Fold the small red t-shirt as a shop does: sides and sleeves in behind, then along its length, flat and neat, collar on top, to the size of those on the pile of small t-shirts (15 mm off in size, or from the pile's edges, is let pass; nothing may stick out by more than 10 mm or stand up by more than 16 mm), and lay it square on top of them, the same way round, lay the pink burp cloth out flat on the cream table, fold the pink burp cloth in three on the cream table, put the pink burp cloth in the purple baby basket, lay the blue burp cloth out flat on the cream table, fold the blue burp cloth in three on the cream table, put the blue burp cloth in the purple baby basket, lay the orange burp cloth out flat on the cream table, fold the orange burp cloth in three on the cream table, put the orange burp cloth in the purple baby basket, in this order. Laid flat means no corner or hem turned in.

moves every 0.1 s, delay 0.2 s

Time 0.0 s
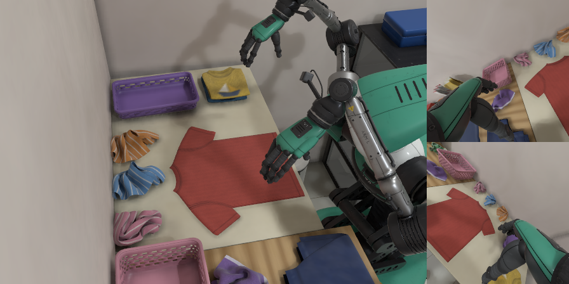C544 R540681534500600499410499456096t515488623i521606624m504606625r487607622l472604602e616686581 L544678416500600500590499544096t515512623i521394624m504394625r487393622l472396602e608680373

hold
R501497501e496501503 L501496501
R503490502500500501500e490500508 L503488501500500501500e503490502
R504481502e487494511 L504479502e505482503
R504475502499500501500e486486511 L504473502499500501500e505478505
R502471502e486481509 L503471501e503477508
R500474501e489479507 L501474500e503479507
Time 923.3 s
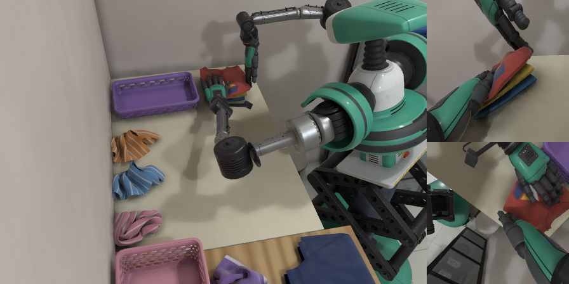C544 R554723584581556517445583489029t555604575i527643597m505654602r482645598l460623585e610673595 L505756574493586551511552415029t555396574i527356597m505347602r482355597l460377586e515705447

Lt501501501m499499500
Ll500499498
hold
Lt502501501
L501496499m500500499l500499499
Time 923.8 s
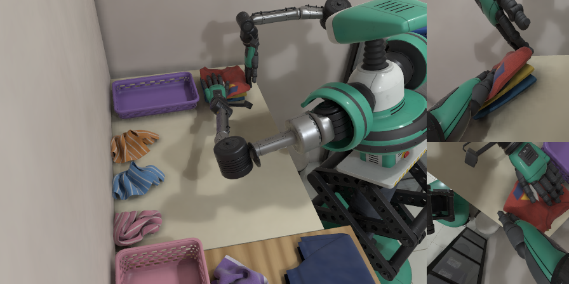C544 R554724584581556517445583489029t555604575i527643597m505654602r482645598l460623585e610673595 L505756574493586551511552415030t554396574i527356597m504346601r482355597l460377585e515705447

L501484499
L500474499t501501501m500501500l500498498
L500470499l500498498e497477497
L501473497499502501500t499500500e497473499
L500477496497505501500t499499499e498471498
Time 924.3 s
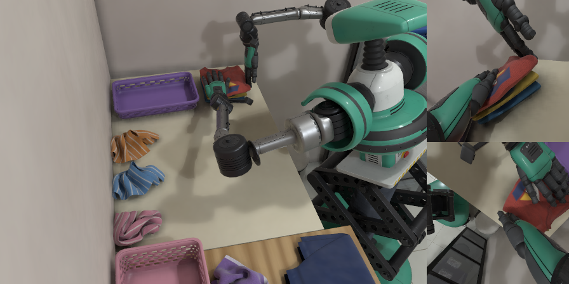C544 R554724584581556517445583489029t555604575i527643597m505654602r482645598l460623585e610673595 L505750573493586551511551415030t556397575i527356597m504346601r482355597l460377585e515701446

L498480494496507500500e499470499
L497483491496507500500l500501501
L496484490497506501500
R502499501 L496484488497506500500l500501501
R510495505 L495482482495508500500
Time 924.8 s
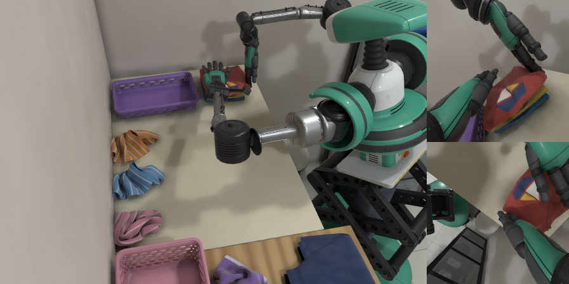C544 R554724584581556517445583489029t555604575i527643597m505654602r482645598l460623585e610672595 L505738571496588547503547412029t556396574i527356597m504347602r482355597l460376584e514687445

R517492510500500501500 L493479473494510501500
R518493513499500504500 L491478466495511501500
R516496514498500508500 L489480462495511500500
R514498516498500511500e533496522 L487484458494511500500
R513498519498501513500e535496521 L486486455494510500500
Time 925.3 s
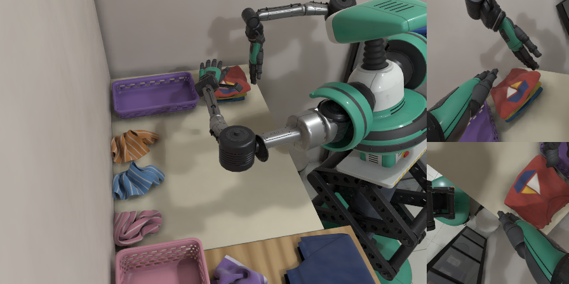C544 R559722588579558517443581488029t555604575i527643597m505654602r482645598l460623585e616671600 L502728559502592540489540409029t555396574i527356597m504347602r482355597l460377585e517687437

R512498520498501513500e535499519 L485489454495510500500
R510498520497500513500e533501516 L485491454495509501500
R507499519497500512500 L485494454494508501500
R504499518498500511500 L485495454495507500500
R502500517499500509500 L485498455495507500500
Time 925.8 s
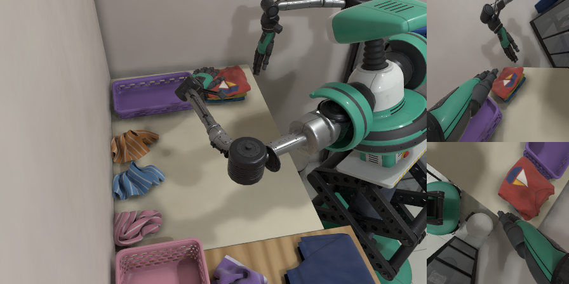C544 R565721597564575514426566485029t555604575i527643597m505654602r482645598l460623585e634670611 L495722535507595532472532410029t555396574i527356597m504347602r482355597l460377585e523687427

R500500515499500508500 L487499460495506500500
R500499508499500505500 L492500476
L497501491498501500500
R500500500
hold
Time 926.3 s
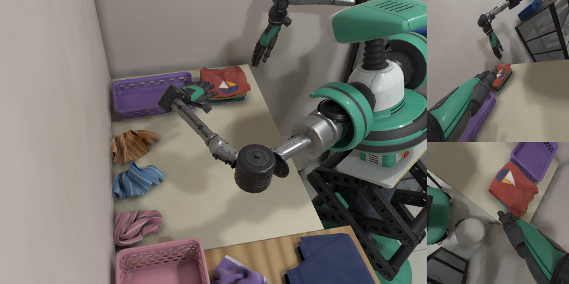C544 R565721605552585511417553483029t555604575i527643597m505654602r482645598l460623585e643672615 L489720514510596525462527411029t555396574i527356597m504347602r482355597l460377585e527687421

hold
hold
Lt504503502i499502503m500500501
Lt520522513i498511511m500507507r501502503l500501501
Lt520551532i496524521m500520516r502512512l502504505
Lt496577544i495532522m500532518r504523518l506509510
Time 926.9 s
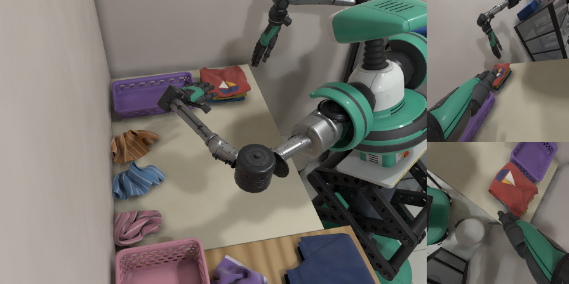C544 R565722605552585511417553483029t555604575i527643597m505654602r482645598l460623585e643672615 L489720514510597524462526411030t556396575i527357597m504347602r482355597l460377585e527687421

Lt452590537i497523514m500536515r504526517l509515514
Lt442569519i498516508l508511510
Lm500514503r502516507
Lt482516497l503505503
Lt493506498
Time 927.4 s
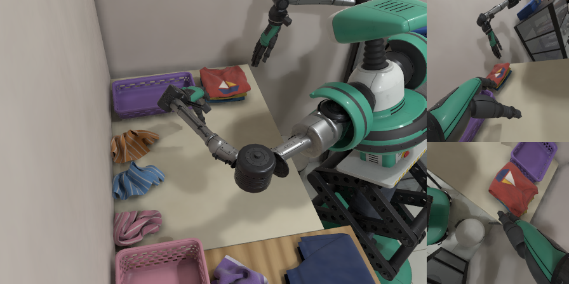C544 R565722605552585511417553483029t555604575i527643597m505654602r482645598l460623585e643672615 L489720514510597524462526411092t535497626i521391623m504388624r487383618l469391599e527687421

Lt497500500i500502501m500504501r500505501l501502501
L505500505501499499500
L512500513502498499500t499499500i500502501m500501500r500500499l500501500
L517500518503497498500t500497501i500503501r500504500
L519499520503496498500t500491502i500505501m500503500r500507500l499501500
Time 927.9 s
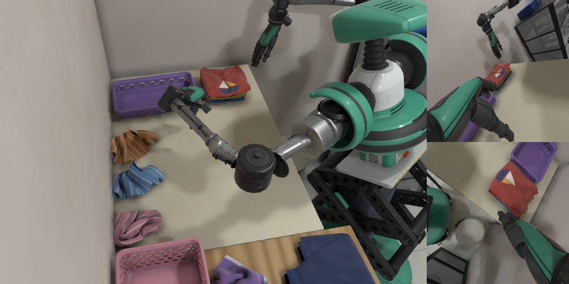C544 R565722605552585511417553483029t555604575i527643597m505654602r482645598l460623585e643672615 L489720515510597524462526411096t515511623i521396625m504396626r488395622l473400605e527687421

L519500521503496498500t500495501i500502500m500503500r500503500
L520501523504496498500t500495500i500503500m500506500r500504500l499499500
L522501524504496497500i500503499m500505500r500505500l500501500
L523501525504495497500t500497500i500504500m500505500
L524501527505495497500t500496500i500508500m500509500r500505500l500502501
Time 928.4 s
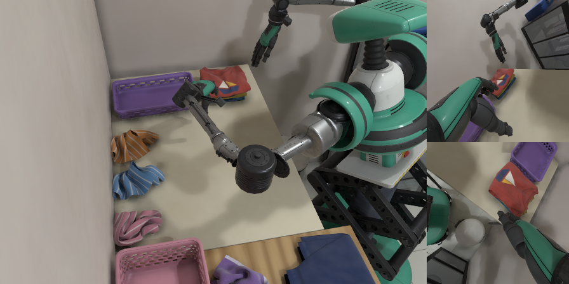C544 R565722605552585511417553483029t555604575i527643597m505654602r482645598l460623585e643672615 L499721526512595530469532410089t515504625i521401626m504399625r488400622l473405607e527688421

L525502528505495497500t500495500i500505500m500505500r500505500l500504502
L525503528505495497500t500491500i500509500m500509500r500510500l500508502
L525503528505494497500t500490500i500504500r500505500l500504501
L524503528505494497500t500490500i500508500m500510500r500505500l500505500
L524503528505495497500t500497500i500504500m500505500r500505500l500505500
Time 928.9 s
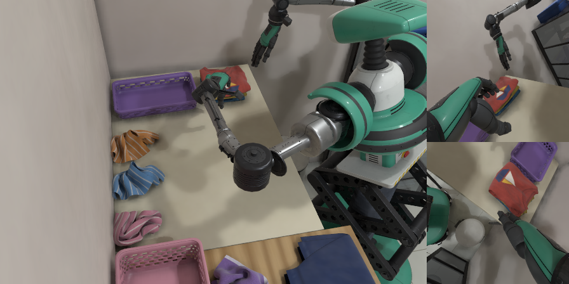C544 R565722605552585511417553483029t555604575i527643597m505654602r482645598l460623585e643672615 L511722541514591538479540411072t515497625i521411626m504409625r488410622l473410609e526688423

L524506527505495498500t500498500i500504500m500505500l500506500e490498514
L523509526505495498500t500498500i500504500m500503500r500505500e491497515
L522511524505496499500e491499515
L521516522505496498500t500498500i500501500e491500516
L516516519505496498500t500490499i500505500m500503500e491497517
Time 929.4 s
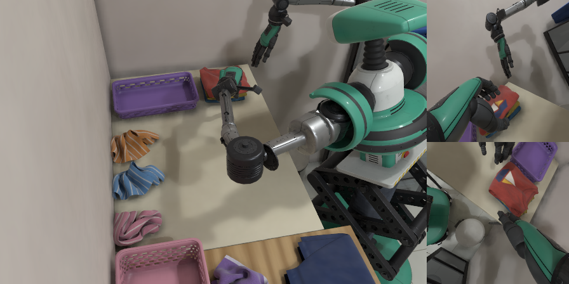C544 R565722605552585511417553483029t555604575i527643597m505654602r482645598l460623585e643672615 L524724556514587547490549413054t515488625i521419626m504419625r488418622l473418609e521688430

L511514516504497499500t500499500i500502500m500501500e492498516
L507513514503498499500i501500500
L505514515i500498500m500499500
L503515514501499500500t499500500i500500499m500501500r500502500l500501500
L500511511t500499500i500501500
